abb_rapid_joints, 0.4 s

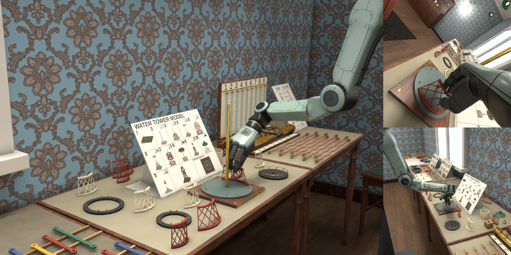R joints -2 10 70 51 -85 -119, 495 185 848, 18 27 -95, -34 92 19, 20, tips 19 37 149, 30 75 150, 8 76 150, -13 48 79. Torso joints 828. Base. Camera -621 1232 1348, 78 -58 -22, -59 -80 1
MoveAbsJ [-2.2,9.6,69.5,50.5,-84.8,-119.5], vmax, fine, tool0;
g_MoveTo 20.0;
Set_thumb [19.3,36.5,148.8];
Set_index [30.2,75.4,150.3];
Set_middle [8.2,75.8,149.6];
Set_ring [-13.3,48.1,79.1];
Set_torso [827.6];
Set_base [0.0,0.0,0.0];

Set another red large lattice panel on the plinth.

MoveAbsJ [-2.4,9.2,78.7,48.6,-88.9,-108.3], vmax, fine, tool0;
g_MoveTo 23.8;
Set_thumb [19.2,34.6,148.8];
Set_index [30.2,77.1,150.3];
Set_middle [8.2,77.4,150.4];
Set_ring [-13.2,48.1,80.1];
